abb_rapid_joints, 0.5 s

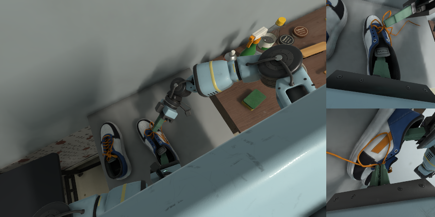R joints 112 33 -119 88 -10 43 124, 486 -34 94, -20 86 -47, -74 18 65, 3. L joints 105 16 -113 135 -156 91 110, 373 4 76, 65 -23 -72, -31 -95 2, 0. Torso joints 440. Base. Camera 307 -37 744, 33 -11 -94, -59 -80 -11
T_ROB_R: MoveAbsJ [112.5,33.3,-118.7,87.5,-10.2,43.1,124.2], vmax, fine, tool0;
T_ROB_R: g_MoveTo 3.2;
T_ROB_L: MoveAbsJ [105.3,16.0,-112.9,135.1,-155.6,90.7,109.7], vmax, fine, tool0;
T_ROB_L: g_MoveTo 0.0;
Set_torso [440.2];
Set_base [0.0,0.0,0.0];

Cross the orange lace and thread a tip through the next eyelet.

T_ROB_R: MoveAbsJ [110.3,31.2,-116.8,82.6,-10.8,48.9,119.7], vmax, fine, tool0;
T_ROB_R: g_MoveTo 6.1;
T_ROB_L: g_MoveTo 0.1;
